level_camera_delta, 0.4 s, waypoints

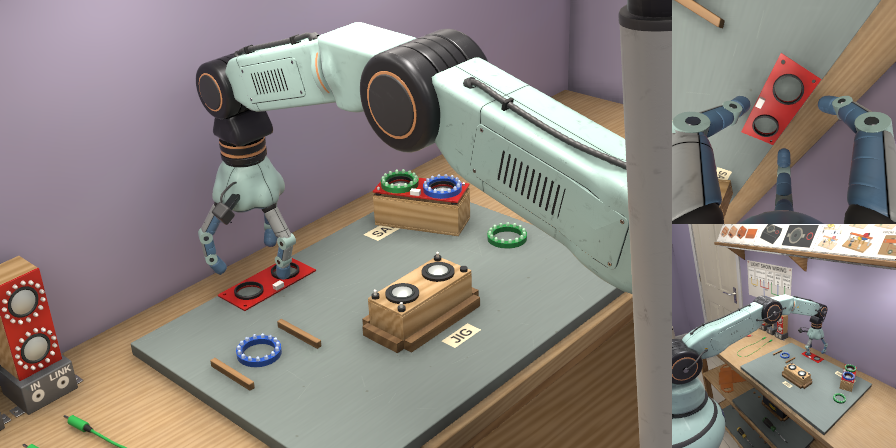R -164 708 1219, 0 100 0, -70 0 72, 86, tips 0 -51 147, 44 26 147, -44 25 146. Base. Camera 1628, -4 48 88, 100 8 0

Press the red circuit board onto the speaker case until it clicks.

R502513501500500500501t500500500i500501500m500501500 B500500500
